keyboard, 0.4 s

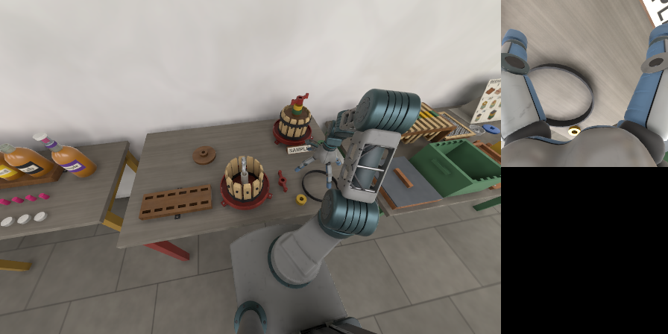R 354 715 516, 0 100 0, 98 0 18, 160, tips 0 -115 144, 122 0 139, 0 117 144, -122 0 139. Base. Head -12 54. Camera 761, 0 81 59, 100 0 0

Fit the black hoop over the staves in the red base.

> s6 thumb 0 14 10 index -13 0 9 middle 0 -13 8 ring 13 0 9
